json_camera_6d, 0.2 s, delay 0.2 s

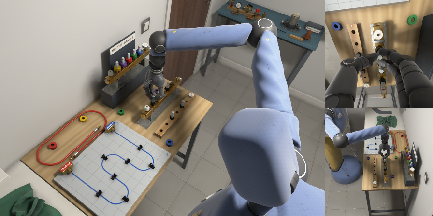R -46 -62 1323, -9 66 75, -73 -55 40, 0, tips 0 -13 176, 15 9 177, -15 7 176. Camera 1118, 9 -66 -75
{"arm": {"position": [-0.046, -0.062, 1.323], "rotation": [-0.676, 0.511, -0.531, -0.732, -0.549, 0.404], "gripper": 0.000, "thumb": [0.000, -0.013, 0.176], "index": [0.015, 0.009, 0.177], "middle": [-0.015, 0.007, 0.176]}}

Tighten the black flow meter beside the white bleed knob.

{"arm": {"position": [-0.047, -0.062, 1.322], "rotation": [-0.940, 0.195, -0.281, -0.331, -0.726, 0.602], "gripper": 0.000, "thumb": [0.000, -0.002, 0.171], "index": [0.015, 0.000, 0.174], "middle": [-0.015, 0.001, 0.174]}}
